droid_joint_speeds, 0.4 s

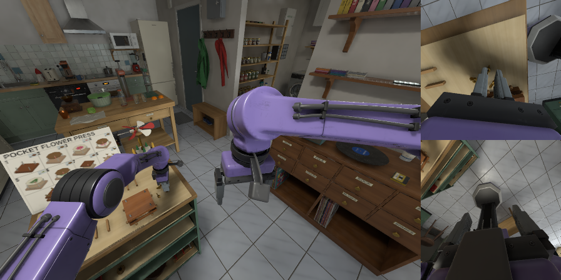R joints 152 41 67 119 -7 -108 102, 340 -113 1227, 0 0 -100, 0 -100 0, 94. L joints 109 -9 4 52 18 -67 122, 639 146 915, -1 0 -100, -100 -6 1, 18. Torso joints 802. Camera 138 -12 1536, 81 -11 -57, -14 -99 0

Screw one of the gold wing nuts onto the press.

[-0.01, -0.01, 0.00, -0.01, 0.00, 0.00, 0.00, 0.00, -0.04, 0.01, -0.01, -0.06, 0.02, -0.05, 0.04, 0.81, 0.000]
